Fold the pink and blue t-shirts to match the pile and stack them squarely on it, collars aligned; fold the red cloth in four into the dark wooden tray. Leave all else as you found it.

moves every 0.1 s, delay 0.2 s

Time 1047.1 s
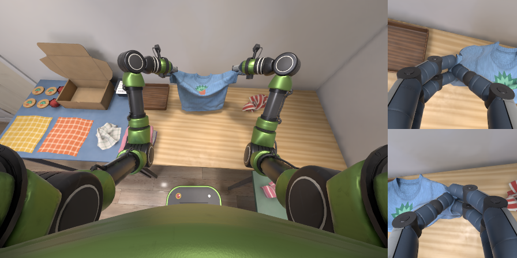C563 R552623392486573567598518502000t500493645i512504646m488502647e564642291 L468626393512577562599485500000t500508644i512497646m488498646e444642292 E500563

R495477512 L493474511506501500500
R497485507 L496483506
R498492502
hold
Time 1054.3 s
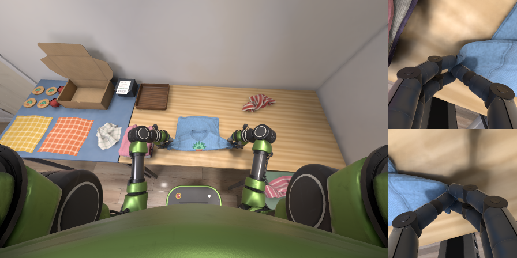C563 R557699326497600505593505464000t500493645i512504647m488502646e551654234 L458699325504600506593494537000t500508644i512497646m488499646e445653230 E500563

hold
R500502500 L499502500499500501500
R500504501499500500500 L499504501
R500508502498500499500 L499508502498500502500
R501511502 L498511503498500502500
R501513503497500498500 L498513504497500502500
R501514503497500498500 L497514503497500502500
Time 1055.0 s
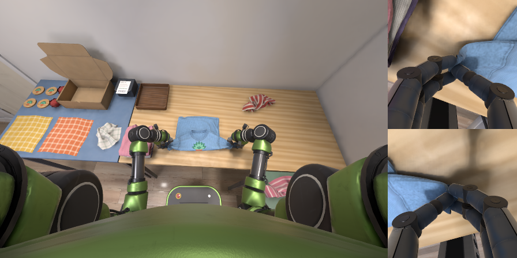C563 R557700326497600504593504464000t500493645i512504647m488502646e551654235 L458700325503600504593495537000t500508644i512497646m488499646e445654231 E500563

R501512503 L498512503497500502500
R501509502498500499500 L498510502498500502500
R501505501
hold
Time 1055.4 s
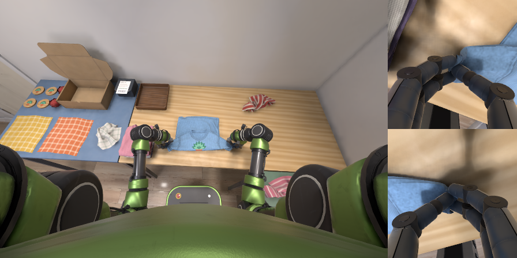C563 R558704327499600501593501463000t500493645i512504647m488502646e552654237 L457704327501600501593499538000t500508644i512497646m488499646e445654233 E500563

hold
hold
hold
hold
hold
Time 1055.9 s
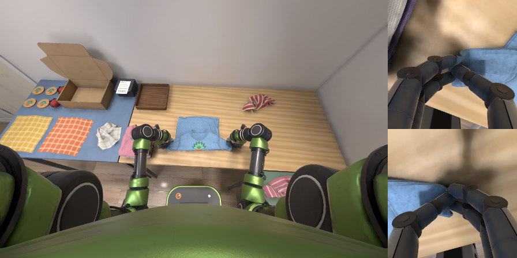C563 R558706328500600500593500464000t500493645i512504647m488502646e552654238 L457706327500600500593500538000t500508644i512497646m488499646e444654234 E500563

R499500499500501500500t500525485i500480489m500481489 Lt500477486i500518489m500517489
Rt500509494i500495495m500497496 L501500499500499500500t500492495i500503496m500502496
R500500498t500489500i500513499m500515500 L500500499t500511501i500486500m500484501
R502500498t500482501i500519500m500516500 L499500498t500518502i500480501m500480501
R503500498t500479502i500521501m500522501 L497500498t500521503i500479501m500477501
R504499498t500487501i500513501m500514501 L496499497t500512502i500488501m500487501
R504499497t500496500i500505500m500507500 L496499498t500504500i500496500
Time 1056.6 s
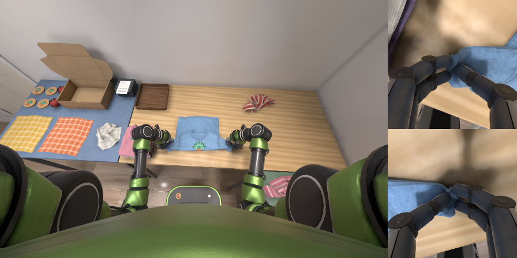C563 R558706327500600500593500463009t500486644i512513646m488511646e552654238 L457706327500600500592500538010t500514644i512487646m488488646e444654234 E500563

R504498497 L495498497m500499500
R504498497500500499500i500499500 L495498498t500499500
R504498498 L495498497m500501500
R504497498 L496497498
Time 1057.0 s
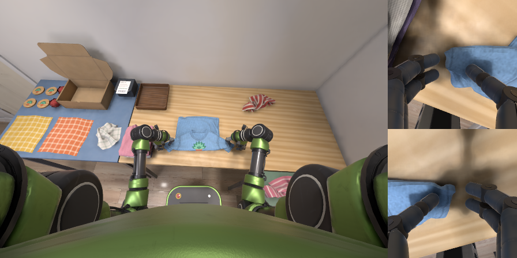C563 R559706327500600500593500463033t500474645i512525646m488524646e552654237 L456706326500600500592500538033t500526645i512475647m488475647e445654234 E500563

R504496498 L496496497
R505492497 L496492497
R504488497 L496489497
R503482498 L497482498
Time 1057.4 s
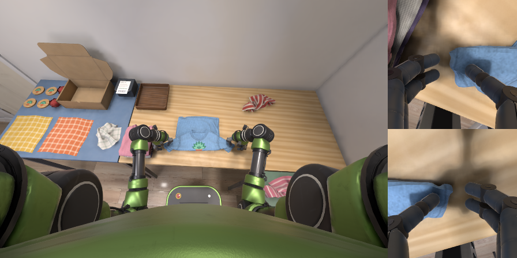C563 R561705326500600500593500463033t500475645i512524647m488524646e552654237 L454705326500600500592500538032t500525646i512476647m488476647e445654233 E500563

R499478499500499500500 L500478500500501500500
R493479504500495500500 L506478504500506500500
R486482509500489500500 L513482509500511500500
R481486512500485500500 L518486512500515500500
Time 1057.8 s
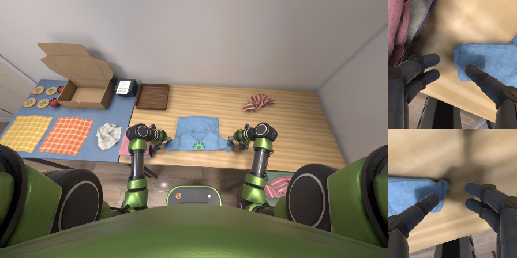C563 R562700326500600500593500463032t500475645i512524647m488524646e552654238 L453700326500600500592500538032t500525646i512476647m488476647e445654233 E500563

R479488514500483500500 L520489514500517499500
R479490514500482500500 L521490515500518499500
R478491515500482501500 L521492515500518499500
R478494514500482501500 L521493514500518500500
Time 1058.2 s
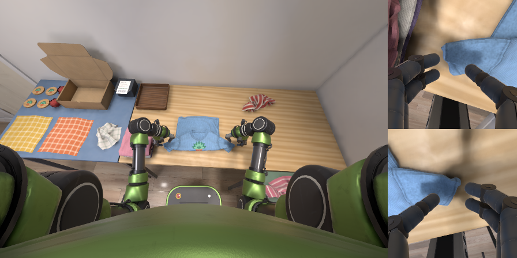C563 R557695329501600500597499476032t500475645i512524647m488524646e554655242 L458695329500600500597500525032t500525646i512476647m488476647e444655239 E500563

R478495515500482501500 L521495514500518500500
R478498514500482500500 L521497514500518500500
R478500514500482500500 L520500514500518500500
R478502514500482500500 L520503514500518500500
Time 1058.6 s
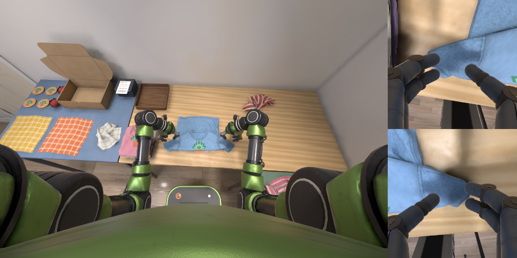C563 R550693334500600500600500496032t500475645i512524647m488524646e555655250 L465693334500600500600500505032t500525646i512476647m488476647e444655248 E500563

R478504514500482500500 L520504515500518499500
R478505515500482500500 L521506515500518499500
R478506514500482500500 L521506514500518499500
R478505514500482501500 L521505514500518500500
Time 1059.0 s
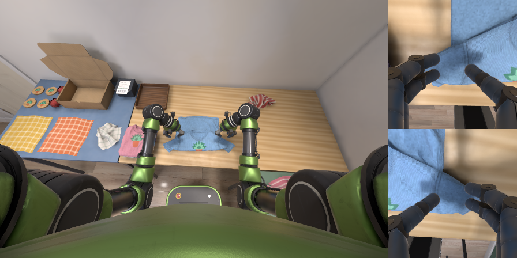C563 R543694339501600500599499516032t500475645i512524647m488524646e555654257 L471694339500600500599500485032t500525646i512476647m488476647e445654257 E500563

R480502513500483501500 L519502513500517500500
R485500509500488501500 L514500510500512500500
R492499505500493500500 L508499505500507500500
hold
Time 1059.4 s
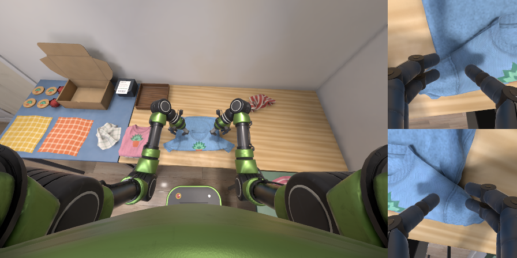C563 R536696344500600500594500535032t500475645i512524647m488524646e554653264 L478696343500600500594500466032t500525646i512476647m488476647e447653265 E500563

hold
hold
R500500499
hold
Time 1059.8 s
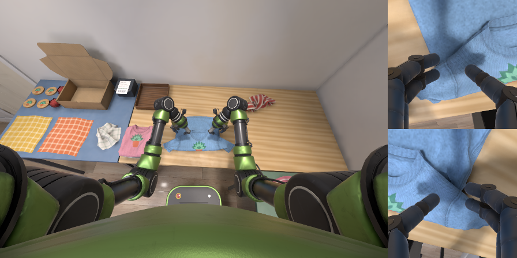C563 R534695345500600500591500541032t500475645i512524647m488524646e553652267 L480696345500600500592500460032t500525646i512476647m488476647e448652268 E500563

hold
R500500500 L499500500
hold
R500500499
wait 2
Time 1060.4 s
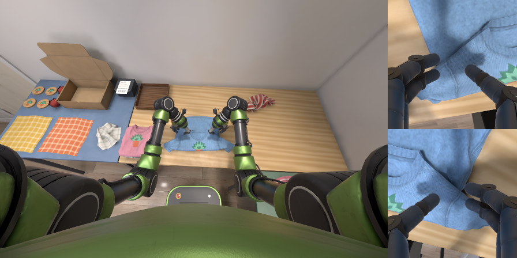C563 R534696345500600500591500541032t500475645i512524647m488524646e553652267 L480696345500600500592500460032t500525646i512476647m488476647e448652268 E500563

R497501500t500496500i500504500m500504500 L501501499t500504500i500496500m500496500
R494503501 L502503498
R489506502 L502506497i500497500
R487508503t500499500 L502508497
R486510503 L502510497
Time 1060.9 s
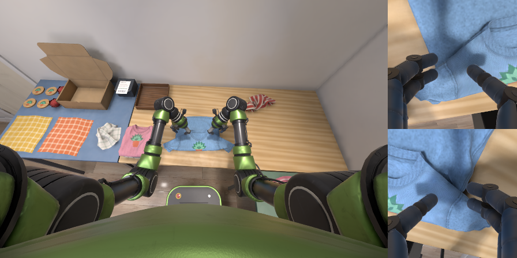C563 R533697345500600500591500541039t500471645i512527647m488527646e553652267 L480696345500600500592500460038t500528646i512473647m488473647e448652268 E500563

R488511503 L502511497
R491512502 L502513497
R494513501 L501514498
R497514500 L501515498
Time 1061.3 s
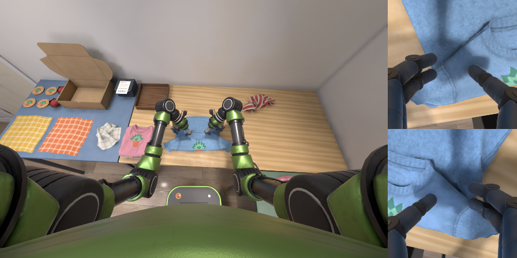C563 R529700347500600500591500541040t500471645i512528647m488528646e552652268 L481700344500600500592500460039t500529646i512472647m488472647e448652267 E500563

R498515499 L500515499
R499514499 L500513499501500499500
R500511499 L500511499
R500507500 L500507499
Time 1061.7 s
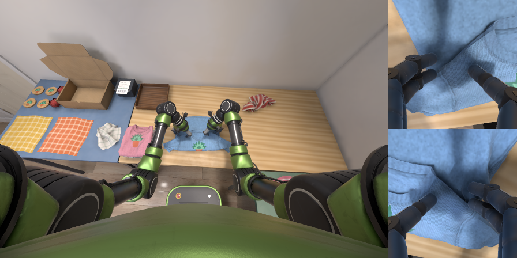C563 R527705347500600500591500541040t500471645i512528647m488528646e552652268 L481705344500600500592500460040t500529646i512472647m488472647e448652266 E500563

R500503499
hold
hold
hold
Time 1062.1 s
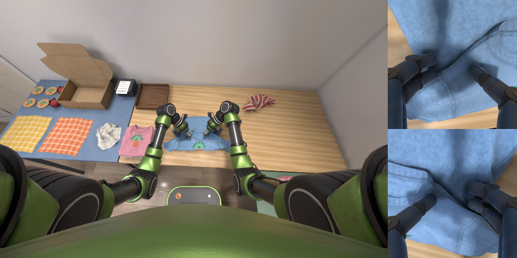C563 R527707347500600500591500541040t500471645i512528647m488528646e552652268 L481707344501600500592500460039t500529646i512472647m488472647e448652266 E500563

hold
hold
R500499499
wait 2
R499499498t500505500i500495500m500495500 L501499499t500494500i500505500m500505500
R497499498 L502499498
R496499497i500495500 L503499498i500505500m500505500
R496500498t500505500i500495500m500495500 L504500497t500494500i500505500m500505500
R496500498i500495500m500496500 L504500497t500494500i500505500m500505500
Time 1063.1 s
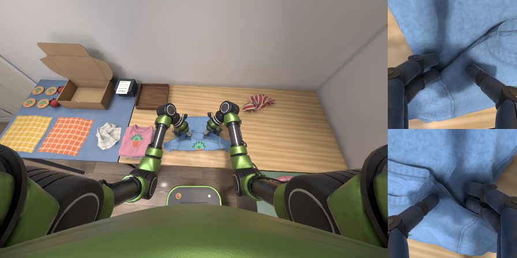C563 R527707347500600500591500541032t500475645i512524647m488524646e552652268 L482707344501600500592500460031t500524646i512476647m488476647e448652266 E500563

R496500498t500504500i500495500m500496500 L504500497t500494500i500505500m500505500
R496499497t500504500i500495500m500495500 L504499498t500494500i500505500m500505500
R496499497t500504500i500495500 L504499498t500494500i500505500m500505500
R496499497t500504500i500495500m500495500 L504499498t500494500i500505500m500505500
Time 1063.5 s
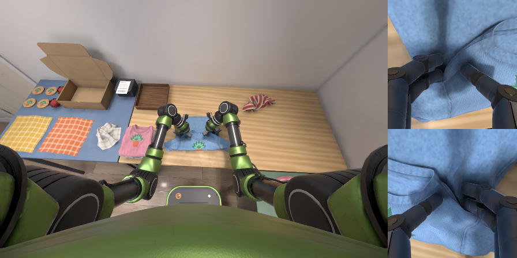C563 R526707346500600500591500541023t500479645i512519647m488520646e552652268 L483707343501600500592500460020t500518646i512481647m488481647e448653265 E500563

R496499497t500504500i500495500m500495500 L504499497t500494500i500505500m500505500
R496500498t500504500i500495500m500495500 L503500497t500494500i500505500m500505500
R496500498t500504500i500495500m500495500 L503500497t500494500i500505500m500505500
R496500498t500504500i500495500m500495500 L503499498t500494500i500505500m500506500
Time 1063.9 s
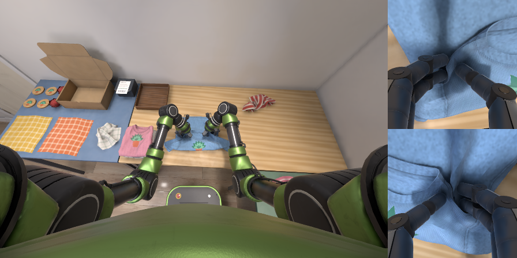C563 R524707345500600500591500541013t500484645i512514647m488515647e552652267 L484707343501600500592500460007t500512646i512487647m488487647e448653265 E500563

R496499497t500504500i500495500m500495500 L504499498t500494500i500505500m500506500
Rt500505500i500494500m500495500 L503499498t500493500i500506500m500506500
Rt500505500i500494500m500495500 Lt500494499i500506499m500507499
Rt500505500i500494500m500494500 Lt500497498i500508499m500508499
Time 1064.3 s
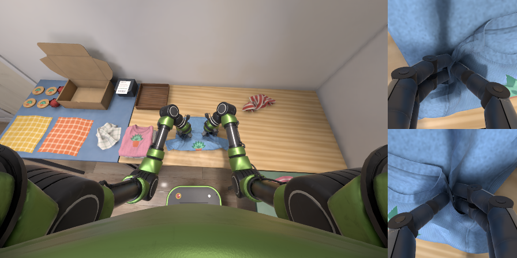C563 R523707345500600500591500541004t500488645i512509647m488510647e551652267 L485707342501600500592500460000t500507647i512491647m488491648e449653265 E500563

Rt500506499i500493499m500494499 Lt500495497i500504498m500505498
Rt500502499m500493499 Lt500483491i500512494m500513494
Rt500509496i500491496m500493497 Lt500472484i500520489m500520489
Rt500521489i500483491m500484492 Lt500465477i500526485m500526485
Rt500531482i500476486m500477487 Li500525486
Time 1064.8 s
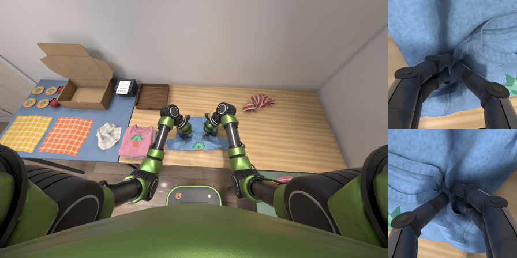C563 R523707345500600500591500541001t500489647i512506649m488507648e551652267 L485707342501600500592500460000t500507647i512492648m488492648e449653265 E500563

Rt500533479i500474484m500475485
Rt500532480i500474485m500476486
hold
hold
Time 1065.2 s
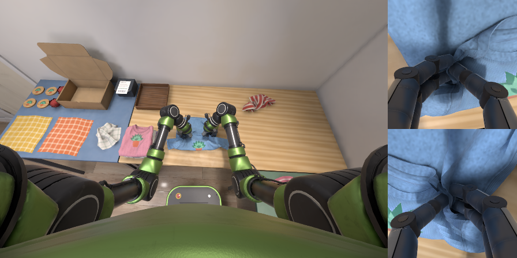C563 R523707345500600500591500541000t500490646i512504647m488505647e551652267 L485707342501600500592500460000t500505646i512493647m488494647e449653265 E500563

hold
R500497498501501501500 L500497498501499500500
R500493497502503501500 L500493497502497500500
R500488495504506501500 L500488495503494500500
R500485494505508500500 L500484493504492500500
R500482493505510500500 L500482492504490500500
R500482492505510501500 L500481493504490500500
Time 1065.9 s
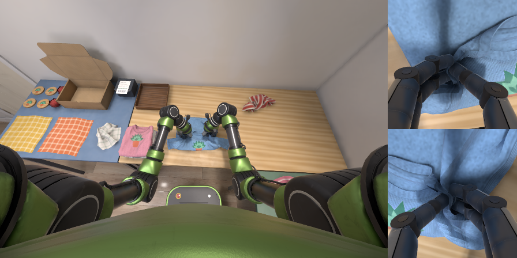C563 R523705344499600502592500539000t500490646i512504647m488505647e552653264 L485705342501600502593500462000t500505646i512493647m488494647e448653263 E500563

R500483493504509501500 L500484493504491500500
R500487494503507501500 L500487495503493500500
R500492497502504500500
R500496498 L500496498501498500500
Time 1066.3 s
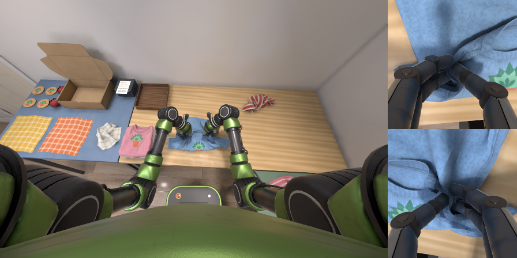C563 R523700343499600507596499529000t500490646i512504647m488505647e553654259 L486700340500600507596502472000t500505646i512493647m488494647e447654258 E500563

hold
hold
hold
hold
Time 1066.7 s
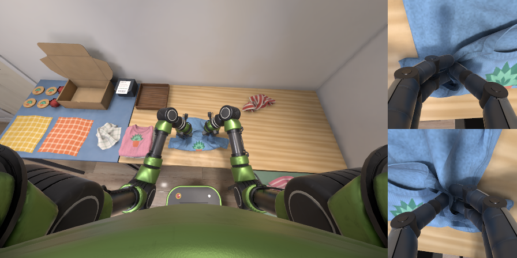C563 R523698342500600509597498525000t500490646i512504647m488505647e553654257 L486698339500600508597502476000t500504646i512493647m488494647e447654256 E500563

hold
R501499499500501500500t500530481i500476486m500477487
R503499500t500519488i500487491m500488492 L500499499501499500500
R504499500t500497497i500509498m500509498
R505500501t500480500i500521500m500522500
R505500501t500476501i500526500m500526500
R505500501t500479502i500523501m500521501
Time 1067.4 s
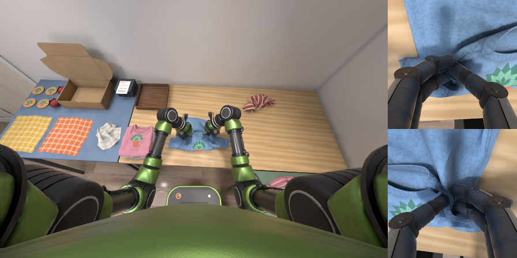C563 R524698342500600509597498524001t500490643i512507645m488508645e553654257 L486698339500600509597502477000t500504646i512493647m488494647e447654256 E500563

R504499501t500491500i500511500m500510500
R504499500t500498500 L499499499
R504499500t500501500 L499494495502498500500
R505499500 L500488491503496500500
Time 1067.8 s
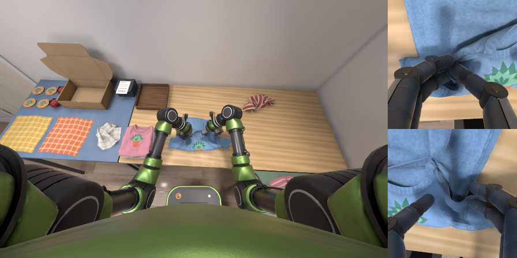C563 R525698343500600509597498524046t500467645i512531646m488531646e553654257 L486698339500600509597502477000t500504646i512493647m488494647e447654255 E500563

R505499500 L500483487504495500500
R505499501 L500482486505494499500
R505497500501502500500 L500483486505494499500
R506494500502504500500 L500485486505494499500
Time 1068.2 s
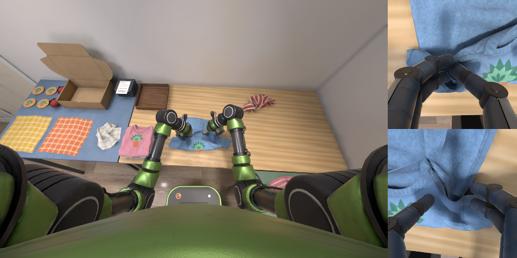C563 R527698343500600509597498524045t500468645i512531646m488531646e553654257 L485694337499599512598503481000t500504646i512493647m488494647e446655252 E500563

R506491499503504500500 L500487486505494499500
R506490499503502500500 L500489486505494499500
R506490499503501500500 L500492486505494499500
R506491498503500500500 L500494487505494499500
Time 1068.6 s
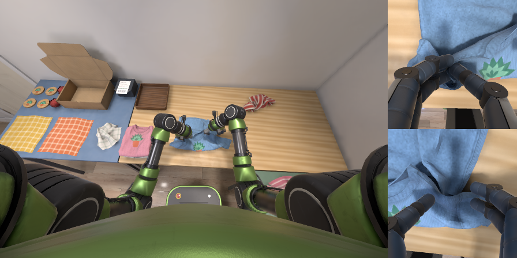C563 R529696343500599511598498521045t500468645i512531646m488531646e553654256 L485690333500598518599503488000t500504646i512493647m488494647e444655246 E500563

L500497491
R502496499
hold
hold
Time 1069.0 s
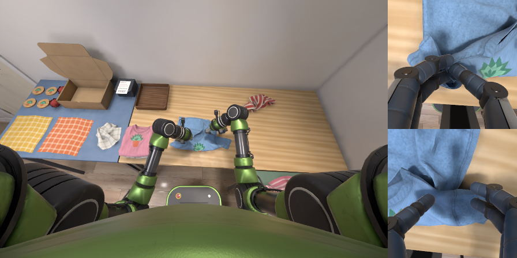C563 R530694343500599514598497521045t500468645i512531646m488531646e554654255 L486688330499598522600502493000t500504646i512493647m488494647e442655239 E500563

hold
hold
R505500498499499500500t500502500i500497500m500498500 L500499498
R510501496498497499500t500503500i500498500
R518504495496495499500t500511498i500492499m500492499
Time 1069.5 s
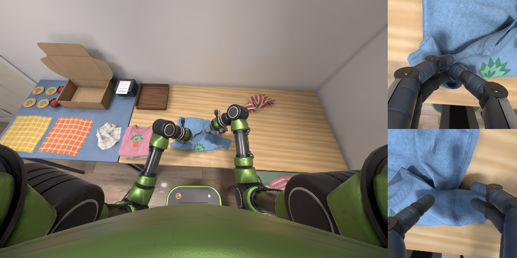C563 R530693343500599514598497521045t500468645i512531646m488531646e554654255 L486688329499597522600502494000t500504646i512493647m488494647e442655239 E500563

R522507495494493499500t500503500i500498500m500498500
R524510495493492499500t500509498i500492499m500493499
R523512495492491499500t500495501i500502501m500502501
R520514495493491499500
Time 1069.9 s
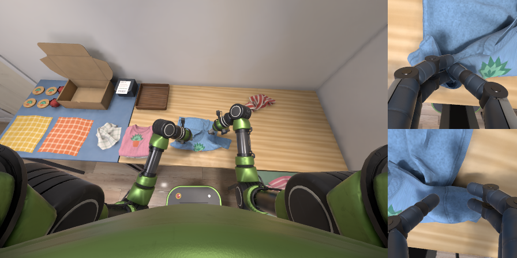C563 R535695342500599510597497525033t500476644i512526646m488526646e554654256 L486688329499597522600502494000t500504646i512493647m488494647e442655239 E500563

R517516496494491499500
R514519497497491499500i500502500
R511521497498490499500
R508521497499491500500
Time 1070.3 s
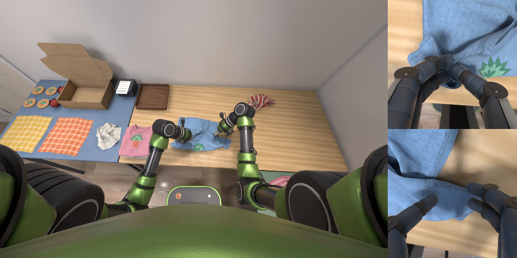C563 R542699341500600502594499535038t500472645i512527647m488527647e555654260 L486688329499597522600502494000t500504646i512493647m488494647e442655238 E500563

R506517497500493500500
R503511498
hold
hold
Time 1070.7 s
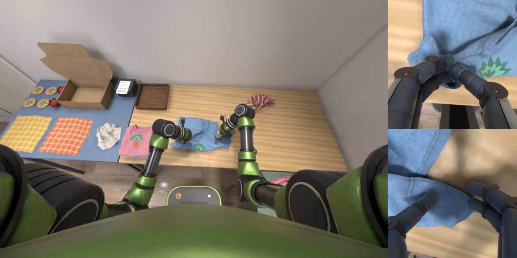C563 R545706340500600500590500544040t500471645i512528647m488528647e555653262 L486688329499597522600502494000t500504646i512493647m488494647e442655238 E500563

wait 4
R500500499
hold
hold
R500501499
R500501499499499500500
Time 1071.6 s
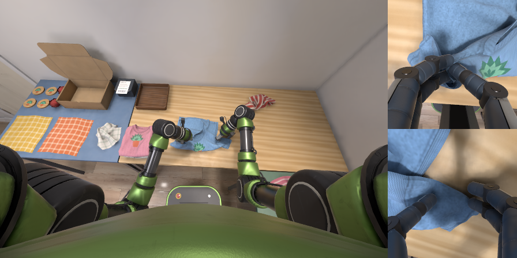C563 R545707340500600501589499545040t500471645i512528647m488528647e555654261 L486688329499597522600502494000t500504646i512493647m488494647e442655238 E500563

hold
R500499500
R500500500500500500500
hold
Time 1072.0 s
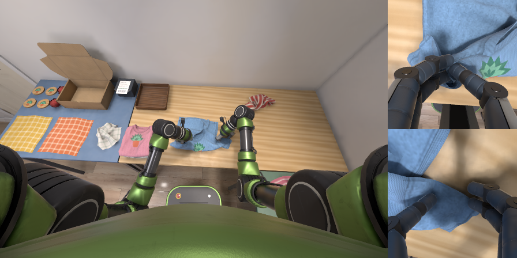C563 R545708340500600500589500546040t500471645i512528647m488528647e555653262 L486688329499597522600502494000t500504646i512493647m488494647e442655238 E500563

hold
R500500499
hold
hold
R500500499
R500501499
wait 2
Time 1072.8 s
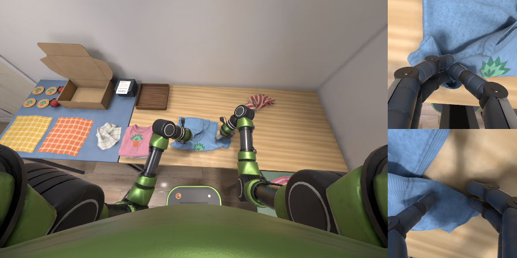C563 R545708340500600500589500546040t500471645i512528647m488528647e555653262 L486688329499597522600502494000t500504646i512493647m488494647e442655238 E500563

hold
hold
R500501499
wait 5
R500501499
Rt500500501
hold
hold
Rt500503500i500497500m500497500
R499501499t500506500i500495500m500495500
R498501499i500495500
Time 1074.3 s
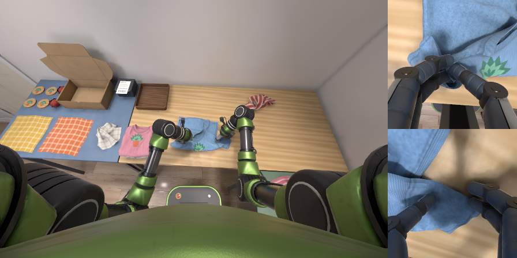C563 R545708340500600500589500546040t500471646i512528647m488528647e556653262 L486688329499597522600502494000t500504646i512493647m488494647e442655239 E500563

R497501498t500506500i500495500m500495500
Rt500506500i500495500m500495500
R497501497t500506500i500495500m500495500
Rt500505500i500495500m500495500
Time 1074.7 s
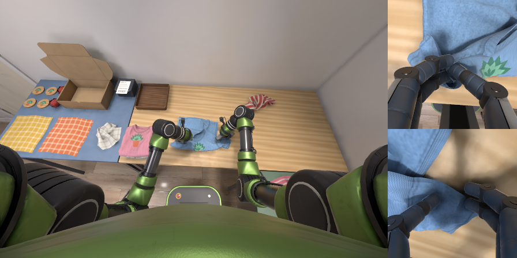C563 R545708340500600500589500546030t500476646i512523647m488523647e555653262 L486688329499597522600502494000t500504646i512493647m488494647e442655239 E500563

R497501497t500505500i500495500m500495500
Rt500505500i500495500m500495500
R497501498t500505500i500495500m500495500
R497501498t500505500i500495500m500495500
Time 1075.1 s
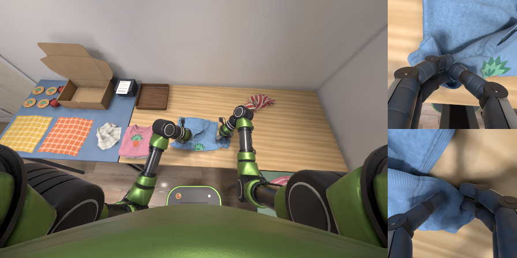C563 R544708340500600500589500546018t500482646i512517647m488517647e555654262 L486688329499597522600502494000t500504646i512493647m488494647e442655239 E500563

R497501497t500505500i500495500m500495500
R497501497t500505500i500495500m500495500
Rt500505500i500495500m500495500
R498501498t500505500i500494500m500494500
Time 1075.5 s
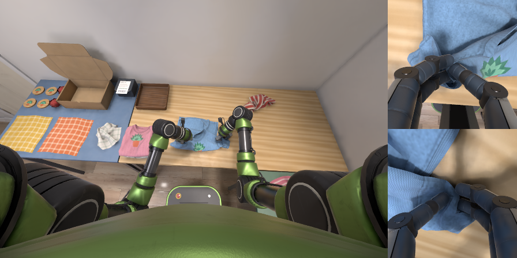C563 R543708339500600500589500546007t500488645i512512647m488512647e555654261 L486688329499597522600502494000t500504646i512493647m488494647e442655239 E500563

R498501498t500505500i500494500m500494500
Rt500505500i500494500m500494500
Rt500501500i500493499m500493499
Rt500510496i500491496m500491496
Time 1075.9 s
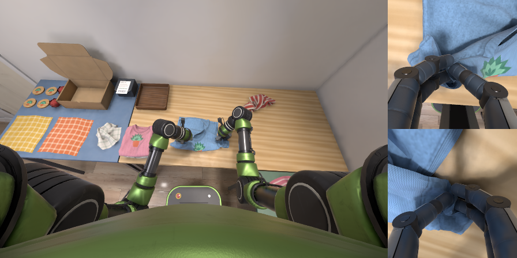C563 R542708339500600500589500546000t500492646i512507647m488508647e555654261 L486688329499597522600502494000t500504646i512493647m488494647e442655239 E500563

R500501499t500521488i500482490m500481490
Rt500531480i500475485m500474485
Rt500531479i500475485
Rt500530480
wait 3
R499496498501502500500 L500499498501499500500
R499490496503505500500 L499498497
R499483494504509501500 L499497495501498499500
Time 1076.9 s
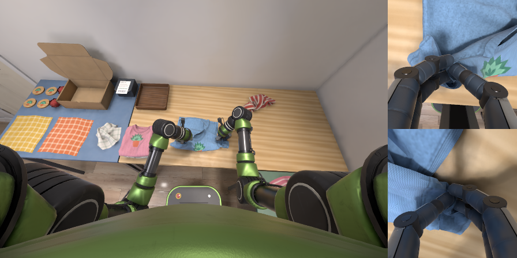C563 R542708339500600500589500546000t500494645i512504647m488506647e555654261 L486688329499597522600502494000t500504646i512493647m488494647e442655239 E500563

R500477492506512501500 L499496493501498499500
R500475489507514501500 L499497491502497499500
R500476487508514501500 L499497491502497499500
R500478484509514502500 L498498491502497499500
